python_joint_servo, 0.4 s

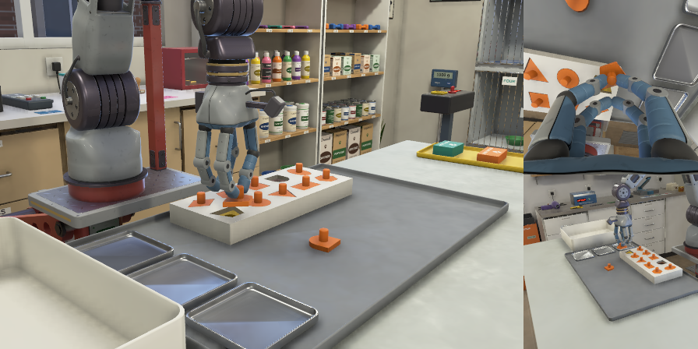R joints 8 14 120 0 46 69, 738 -61 94, 0 0 -100, 22 -98 0, 8, tips 19 -10 147, 18 14 147, -18 7 144, -18 -5 144. Torso joints 356. Base. Camera 1270 -583 318, -64 72 -27, 74 67 1
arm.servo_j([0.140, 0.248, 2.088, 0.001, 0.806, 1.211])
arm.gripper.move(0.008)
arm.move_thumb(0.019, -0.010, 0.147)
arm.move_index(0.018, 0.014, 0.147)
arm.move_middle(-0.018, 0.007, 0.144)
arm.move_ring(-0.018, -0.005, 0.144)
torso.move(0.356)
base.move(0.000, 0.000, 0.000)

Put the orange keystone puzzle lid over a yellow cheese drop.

arm.servo_j([0.096, 0.202, 2.187, 0.002, 0.752, 1.723])
arm.gripper.move(0.000)
arm.move_thumb(0.019, 0.000, 0.142)
arm.move_index(0.018, -0.001, 0.140)
arm.move_middle(-0.018, 0.000, 0.141)
arm.move_ring(-0.018, 0.002, 0.140)
